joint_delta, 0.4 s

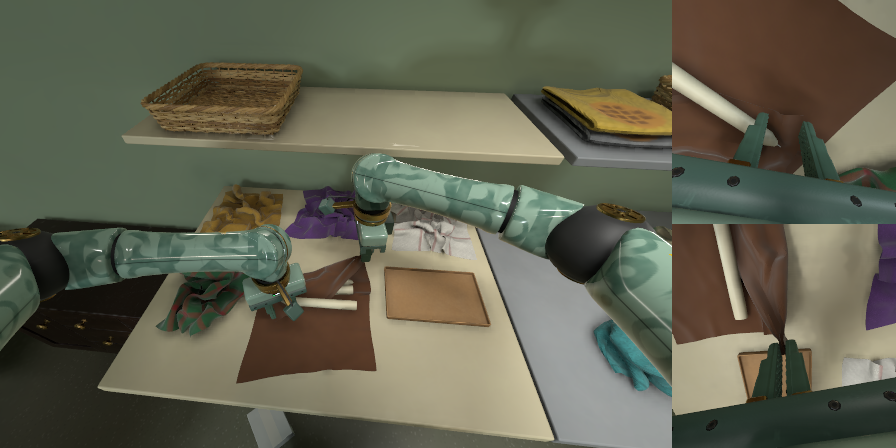R joints 81 11 -88 76 109 -104 -2, 502 -22 937, 0 0 -100, 99 17 0, 6. L joints 69 39 -93 109 92 -94 129, 394 152 856, 0 0 -100, -46 89 0, 35. Torso joints 368. Base. Head 6 46. Camera 136 8 1406, 69 7 -72, 10 -100 0

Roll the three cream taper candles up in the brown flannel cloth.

R500500500500500500500501 L479493498479472520484500
